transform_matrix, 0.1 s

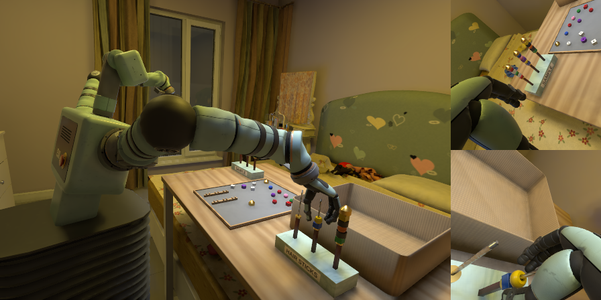R 408 -620 917, -1 0 -100, 72 -69 0, 32, tips 13 17 105, 18 62 106, 3 61 105. L 530 240 1078, 0 0 -100, -77 64 0, 81, tips 13 10 103, 18 -89 104, 3 -90 105. Base. Camera -140 -858 1209, 66 71 -23, 74 -67 5
right matrix: 0.693 0.721 -0.007 0.408 0.721 -0.693 -0.002 -0.620 -0.006 -0.003 -1.000 0.917; gripper: 0.032; thumb: 0.013 0.017 0.105; index: 0.018 0.062 0.106; middle: 0.003 0.061 0.105
left matrix: -0.640 -0.769 0.000 0.530 -0.769 0.640 -0.002 0.240 0.002 -0.002 -1.000 1.078; gripper: 0.081; thumb: 0.013 0.010 0.103; index: 0.018 -0.089 0.104; middle: 0.003 -0.090 0.105
base: 0.000 0.000 0.000

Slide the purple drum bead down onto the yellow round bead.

right matrix: 0.693 0.721 -0.007 0.408 0.721 -0.693 -0.002 -0.620 -0.006 -0.003 -1.000 0.933; thumb: 0.013 0.016 0.105
left matrix: -0.640 -0.769 0.000 0.530 -0.769 0.640 -0.002 0.240 0.001 -0.002 -1.000 1.078
